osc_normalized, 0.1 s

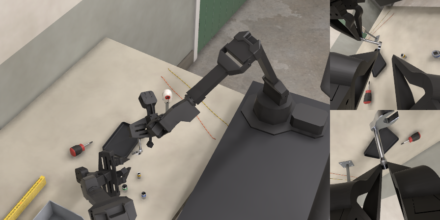R 421 -136 897, 62 -27 -74, 58 79 20, 11. L 406 -16 863, -11 -90 -42, -35 44 -83, 27. Camera -194 933 2268, 30 -63 -72, -90 -44 0

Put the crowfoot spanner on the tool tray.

[0.067, -0.046, -0.029, -0.095, -0.050, -0.020, 0.81, -0.002, 0.057, -0.001, -0.002, 0.002, 0.003, 0.17]
